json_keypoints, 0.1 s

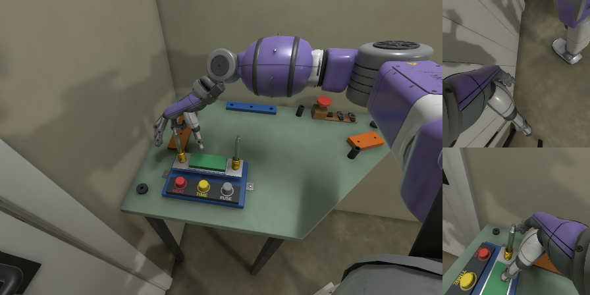R 498 -164 904, -28 28 -92, 71 70 0, 96, tips 15 -10 124, 23 103 125, 6 105 125, -10 40 66. L -34 331 403, -62 17 -76, -78 -7 62, 96, tips 15 12 123, 21 -106 124, 4 -106 125, -13 -107 122. Base. Head -36 50. Camera 149 -45 1307, 52 -38 -77, -59 -81 0
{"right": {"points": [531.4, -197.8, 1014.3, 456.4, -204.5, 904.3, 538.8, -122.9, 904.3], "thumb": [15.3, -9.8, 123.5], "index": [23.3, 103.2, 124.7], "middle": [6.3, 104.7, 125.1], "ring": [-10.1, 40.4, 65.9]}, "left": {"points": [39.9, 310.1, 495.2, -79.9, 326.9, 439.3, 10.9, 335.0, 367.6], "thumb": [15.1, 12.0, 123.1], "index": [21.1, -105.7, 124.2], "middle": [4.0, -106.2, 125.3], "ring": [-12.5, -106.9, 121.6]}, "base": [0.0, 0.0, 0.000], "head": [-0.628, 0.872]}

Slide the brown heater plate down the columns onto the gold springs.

{"right": {"points": [560.5, -209.1, 1022.7, 502.2, -219.4, 907.5, 570.7, -150.3, 907.7], "thumb": [15.3, -1.8, 124.5], "index": [23.4, 91.0, 125.0], "middle": [6.3, 92.7, 125.1], "ring": [-10.1, 40.4, 65.5]}, "left": {"points": [40.0, 309.9, 495.4, -79.8, 326.7, 439.5, 11.0, 334.9, 367.7]}, "base": [-0.2, -0.1, 0.000], "head": [-0.626, 0.872]}
